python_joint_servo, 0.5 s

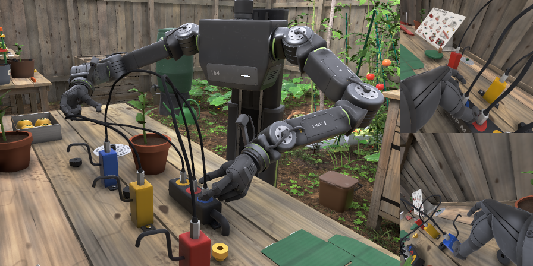R joints 54 51 -56 94 77 -25 65, 638 -152 160, 18 89 -42, 98 -20 0, 43, tips 13 2 100, 13 77 101, 5 37 62, -8 34 55, -18 33 50. L joints 48 51 -61 87 28 -20 112, 671 220 67, 46 -75 -48, -85 -52 0, 38, tips 13 -5 101, 13 -75 102, 5 -37 60, -8 -33 54, -18 -33 47. Torso joints 678. Base. Camera 1214 546 391, -81 -50 -31, -53 85 2
right.servo_j([0.945, 0.898, -0.976, 1.632, 1.352, -0.444, 1.136])
right.gripper.move(0.043)
right.move_thumb(0.013, 0.002, 0.100)
right.move_index(0.013, 0.077, 0.101)
right.move_middle(0.005, 0.037, 0.062)
right.move_ring(-0.008, 0.034, 0.055)
right.move_little(-0.018, 0.033, 0.050)
left.servo_j([0.846, 0.885, -1.066, 1.516, 0.492, -0.355, 1.959])
left.gripper.move(0.038)
left.move_thumb(0.013, -0.005, 0.101)
left.move_index(0.013, -0.075, 0.102)
left.move_middle(0.005, -0.037, 0.060)
left.move_ring(-0.008, -0.033, 0.054)
left.move_little(-0.018, -0.033, 0.047)
torso.move(0.678)
base.move(0.000, 0.000, 0.000)

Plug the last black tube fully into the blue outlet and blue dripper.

right.servo_j([0.816, 1.143, -0.851, 1.968, 1.019, -0.486, 1.601])
right.gripper.move(0.044)
right.move_thumb(0.013, 0.001, 0.100)
right.move_index(0.013, 0.078, 0.102)
right.move_middle(0.005, 0.036, 0.062)
right.move_little(-0.018, 0.033, 0.049)
left.servo_j([0.916, 1.180, -1.151, 1.695, 0.687, -0.275, 1.928])
left.gripper.move(0.046)
left.move_thumb(0.012, 0.001, 0.101)
left.move_index(0.013, -0.079, 0.102)
left.move_middle(0.005, -0.036, 0.062)
left.move_ring(-0.009, -0.034, 0.055)
left.move_little(-0.018, -0.033, 0.048)
torso.move(0.679)
